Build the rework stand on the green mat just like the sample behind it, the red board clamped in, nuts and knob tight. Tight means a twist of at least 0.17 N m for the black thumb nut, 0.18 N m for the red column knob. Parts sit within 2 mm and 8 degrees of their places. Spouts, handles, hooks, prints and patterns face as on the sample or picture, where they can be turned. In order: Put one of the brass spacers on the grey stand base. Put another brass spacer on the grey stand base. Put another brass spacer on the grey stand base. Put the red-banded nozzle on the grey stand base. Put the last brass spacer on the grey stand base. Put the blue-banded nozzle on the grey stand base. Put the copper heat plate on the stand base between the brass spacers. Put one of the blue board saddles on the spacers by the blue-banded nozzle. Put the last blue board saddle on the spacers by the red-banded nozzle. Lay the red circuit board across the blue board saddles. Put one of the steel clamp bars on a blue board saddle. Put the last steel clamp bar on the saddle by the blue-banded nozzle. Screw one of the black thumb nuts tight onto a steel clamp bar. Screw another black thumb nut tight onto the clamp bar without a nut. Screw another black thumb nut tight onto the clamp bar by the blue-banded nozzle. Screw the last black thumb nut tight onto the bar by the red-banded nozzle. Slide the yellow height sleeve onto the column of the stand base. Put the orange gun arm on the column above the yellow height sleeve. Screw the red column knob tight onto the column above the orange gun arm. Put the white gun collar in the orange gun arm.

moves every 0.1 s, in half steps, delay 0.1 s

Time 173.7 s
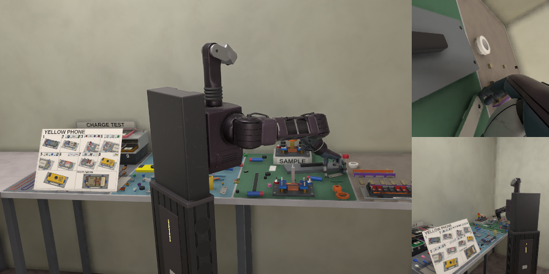C515 R633664679514594470594496533079t513495605i520588605m505585605r491536548l481535543e597596622

Ri500499500r500499504l501498504
Rt500499500r500500503l500500502
Rt500499500r500500502
Ri500501500r500500502l500500501
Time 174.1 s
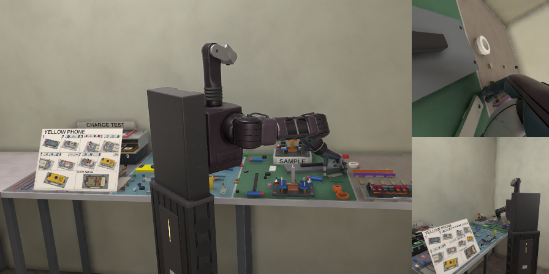C515 R633664679514594470594496533080t513491604i520587605m505588605r491535553l481534548e597596622

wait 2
Rr500499501l501500501
R498492501
R498480501
R497470499r500499501l500500501
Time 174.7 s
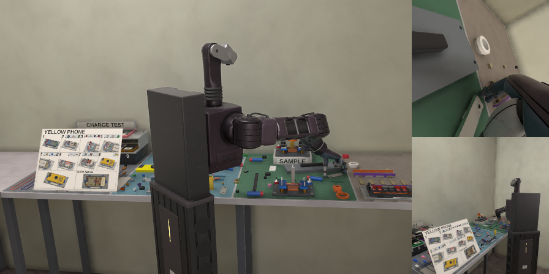C515 R633664679514594470594496533080t513491604i520588605m505588605r491534555l482533549e597595621

R497468499
R497474499l500499501
hold
hold
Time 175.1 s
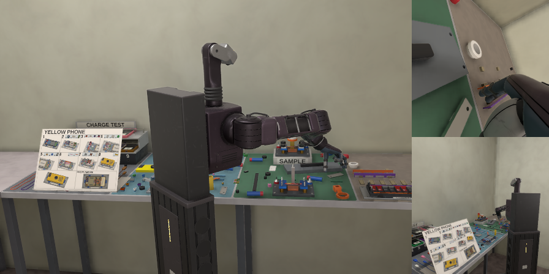C515 R633658679514594470594496533080t513491604i520588605m505588605r492533556l482533550e598592620

hold
hold
Ri499500500m499494500
Rt500499500i496501500m499478496
Rt500498499i494501499m499458480
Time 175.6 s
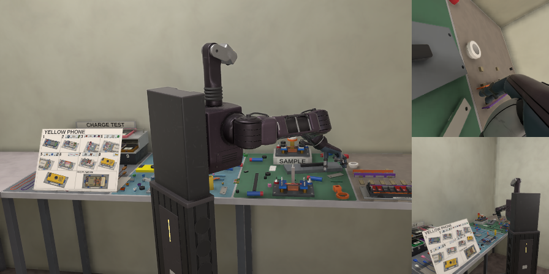C515 R633658679514594470594496533079t513491604i519588605m505579605r492533556l482532550e598592620

Ri494501499m500458462
Rm501474467
Rm501491481
hold
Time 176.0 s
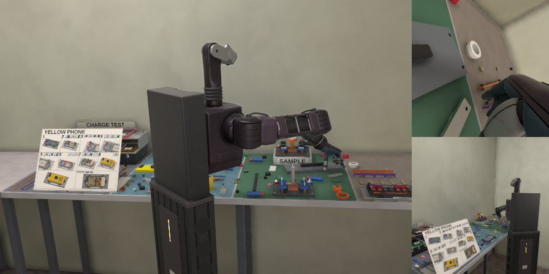C515 R633658679514594470594496533059t513490603i513586605m505537568r492533556l482532550e598592620

R498498501i500503499m500499495
Rm500500496
hold
hold
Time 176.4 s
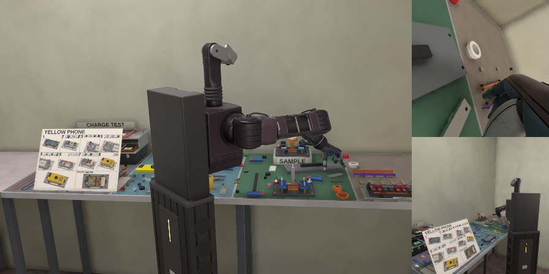C515 R633658679514594470594496533060t513490603i513589604m505537563r492533556l482532550e598592620

hold
R496498498501496502500t500502501i500499501
R489488484505474504500t500509500i499491499
R478474469509452506500t501514496i500489497
R473468458511440509500t500515489i500485487
R470468457512438511500t500512488i501489488e535458388
